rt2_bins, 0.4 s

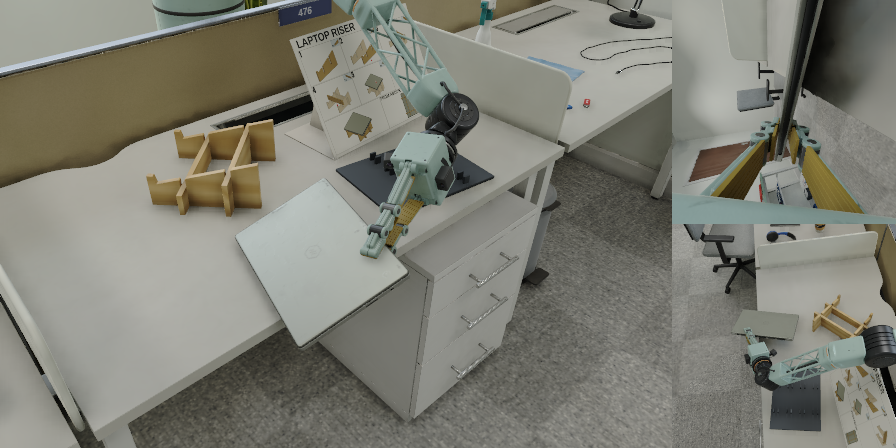R 1204 -320 83, 32 -89 -33, 7 37 -92, 18. Camera 1741 -855 718, -61 51 -61, 63 77 0

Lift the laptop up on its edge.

0 124 116 147 157 122 128 255
